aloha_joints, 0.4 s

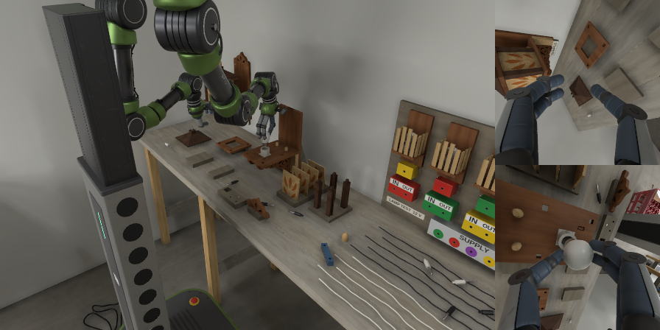R joints -34 33 62 -5 -74 -168, 563 99 1029, -29 -13 -95, -88 -35 32, 35, tips 0 -27 145, 12 25 146, -12 26 147. L joints 19 -16 122 -2 -98 15, 443 380 1054, 62 42 -66, -54 -38 -75, 40, tips 0 29 146, 12 -28 146, -12 -28 147. Torso joints 824. Base. Camera -337 -1033 1711, 50 71 -50, 81 -59 -3
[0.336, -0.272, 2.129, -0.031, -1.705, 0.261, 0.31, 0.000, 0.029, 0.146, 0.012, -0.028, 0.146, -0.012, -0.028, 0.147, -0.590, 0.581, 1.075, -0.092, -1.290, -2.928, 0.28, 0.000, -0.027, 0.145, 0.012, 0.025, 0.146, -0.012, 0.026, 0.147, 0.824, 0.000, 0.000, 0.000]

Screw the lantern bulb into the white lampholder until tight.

[0.336, -0.271, 2.128, -0.031, -1.705, 0.261, 0.32, 0.000, 0.029, 0.146, 0.012, -0.028, 0.146, -0.012, -0.027, 0.146, -0.592, 0.588, 1.030, -0.094, -1.248, -2.922, 0.16, 0.000, -0.014, 0.141, 0.012, 0.016, 0.144, -0.012, 0.015, 0.144, 0.824, 0.000, 0.000, 0.000]
